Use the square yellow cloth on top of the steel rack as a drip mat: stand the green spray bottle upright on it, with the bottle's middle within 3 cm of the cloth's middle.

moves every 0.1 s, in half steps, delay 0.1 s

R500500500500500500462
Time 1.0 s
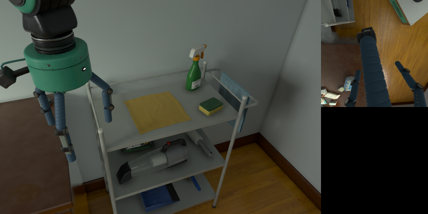C538 R459592345500600500591500459128e544438294

R504500506
R508500515
R517500533500502500500
R528502551501504498500
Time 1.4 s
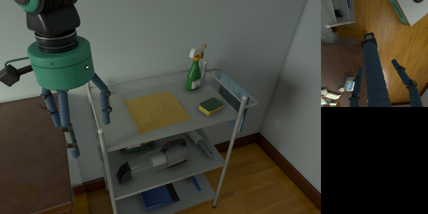C538 R460592348500600500591500459095e544438294

R540504573501506498500
R548504590503506499500
R553504597504506497500
R555504598504508497500
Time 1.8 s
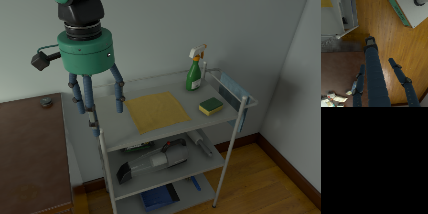C538 R468593364501600501589500455090e547440301

R552504599504508497500
R553504601504506497500
R552506599504506497500
R552504599504508497500
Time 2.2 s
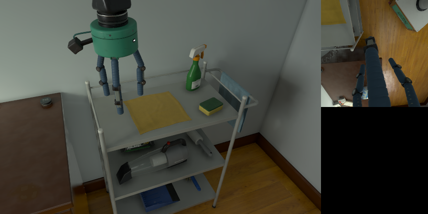C538 R479594385502600502587499451090e549442311

R553504597504506497500
R552504599504506497500
R552506599505506498500
R552506599505506498500
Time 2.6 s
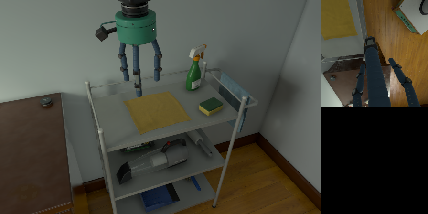C538 R490595406504600502584498446090e552447321

R552506599504508497500
R552506599504508497500
R552506599504506497500
R552504599505506498500
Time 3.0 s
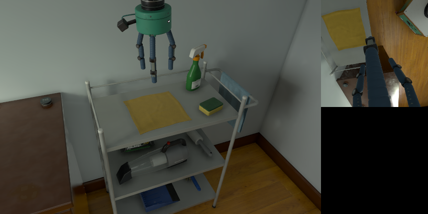C538 R501597426505600504581498442090e555452333

R552506599505506498500
R553508597505506498500
R551508596504508497500
R551508598504508497500
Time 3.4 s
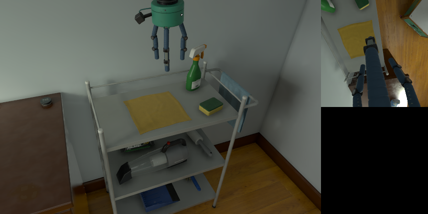C538 R512598447506600505579498438090e559460344

R551508600505506498500
R554510599505506498500
R552510599505506498500
R551510598504506500500
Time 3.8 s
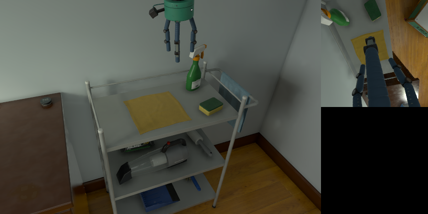C538 R523600468508599506575498434090e562470356

R551510596504506500500
R552510599505506498500
R553514597504506497500
R551514598505508498500
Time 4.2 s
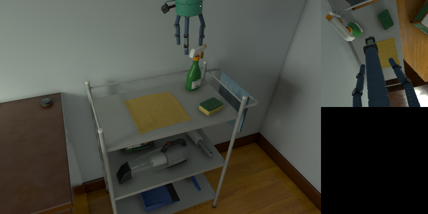C538 R533602489509599508572499431090e566484368

R550514595505508498500
R546516589505506498500
R540516577
R533514565504504500500
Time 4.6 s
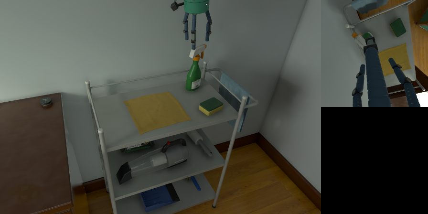C538 R544606508510599509569499427090e570504380

R522508546
R513508528503502499500
R505502513
R502500505
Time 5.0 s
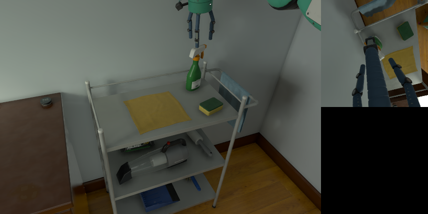C538 R548608517511599509567500426090e573522387

hold
hold
R498502499
R498506495
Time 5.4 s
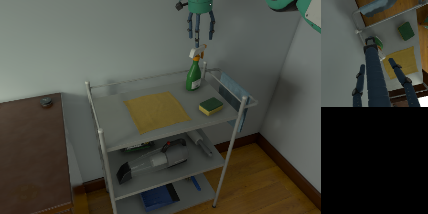C538 R548608517511599510567500426090e573523387

R498516490500502500500
R498532486
R498544486500504500500
R501550489
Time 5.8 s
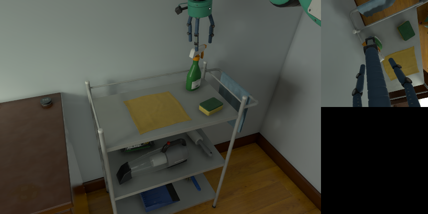C538 R548613515511599510567500425090e572520386

R501544498500502500460
R502530501500502500460
R502520501500502500460
R502508501
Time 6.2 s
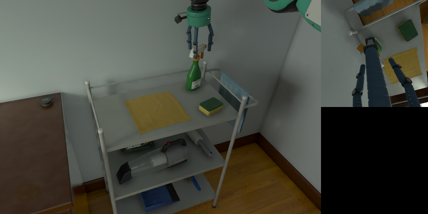C538 R548621515511599509565500424090e572523386

R502502501502500501460
R500498500502500501460
R501498498500500500460
R500500500500500500463
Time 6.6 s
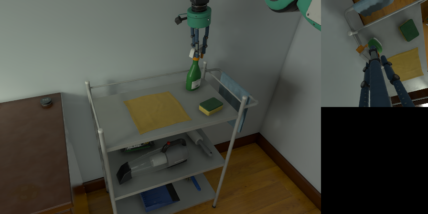C538 R548622515511599510565500424037e572523386

hold
hold
R499492497
R495482496
R486464487
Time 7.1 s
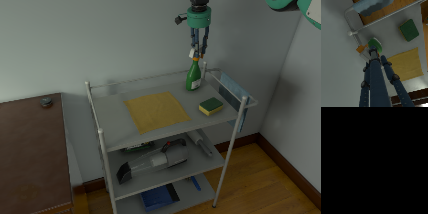C538 R548622514511599510565500424036e572523386

R475448479
R458448458
R442462441
R428478428
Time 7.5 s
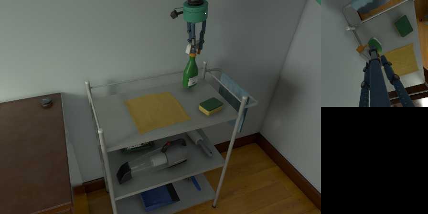C538 R542614508511599511565501424036e570512383

R422488422498500499500
R421494420
R419496419
R421494420
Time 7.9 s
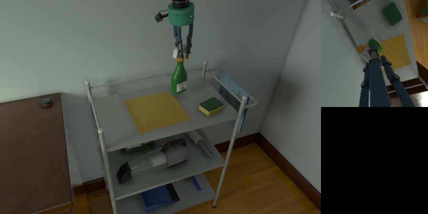C538 R525612492512599511565501424036e562497373

R422496422
R428502428
R436510436
R451516450
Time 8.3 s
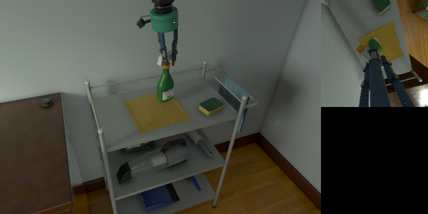C538 R510613476512599511565501424036e554488364

R465518463
R476510477
R485506484
R495502493
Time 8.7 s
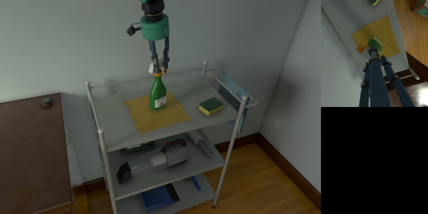C538 R503617468512599510565500424036e549487361

hold
hold
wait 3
R501494498
hold
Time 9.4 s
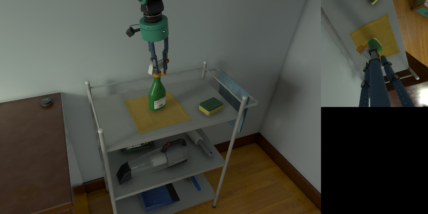C538 R502618468511599510565500424036e549487361

hold
R500494500
hold
hold
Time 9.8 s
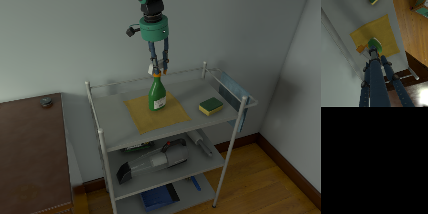C538 R502617468511599510565500424036e549487361

R500504500
R500510500
R501516498
R501512498
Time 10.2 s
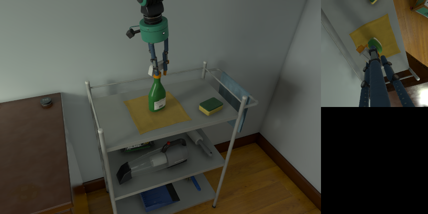C538 R502619468512599510565500424036e549488361

R501508498
R500504500
hold
hold
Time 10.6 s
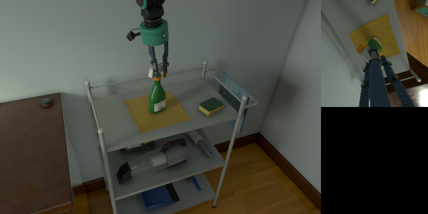C538 R502621468511599510565500424036e549489362

R500502500500500500540
R500502500500500500540
R500502500500500500540
R501502498500500500540
R501500498500500500540
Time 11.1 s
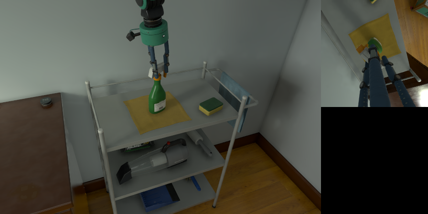C538 R502622468512599509565500424054e549490362

R500500500502500501523
R500500500
hold
R500496500
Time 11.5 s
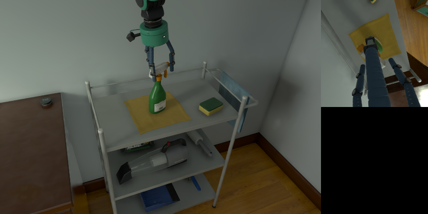C538 R502622468511599510565500424090e549489362

R500490500
R498480499
R495464496
R494448495
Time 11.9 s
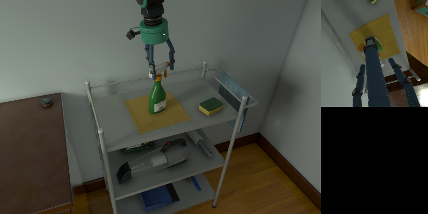C538 R502619468511599510565500424090e549488361

R493428492
R491418491
R491416491
R493430492498500499500
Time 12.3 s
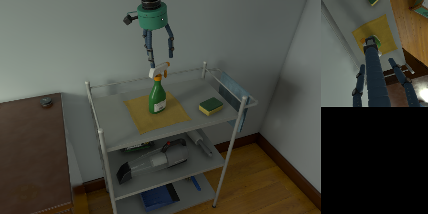C538 R500604466511599511565501424090e550481357

R494450495
R495470496
R498486499
hold
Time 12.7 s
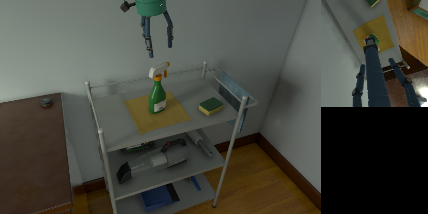C538 R499595465511599510565500424090e550476354

hold
hold
hold
hold
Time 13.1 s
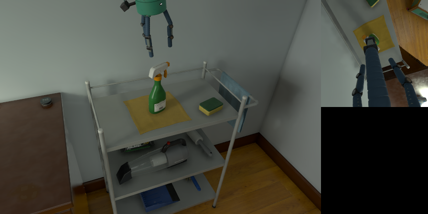C538 R499595465511599510565500424090e550476354

hold
hold
hold
hold
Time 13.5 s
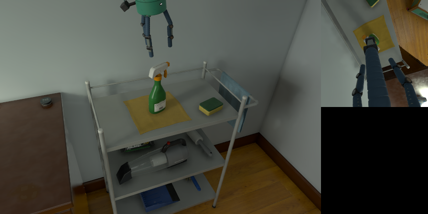C538 R499595465511599510565500424090e550476354

done
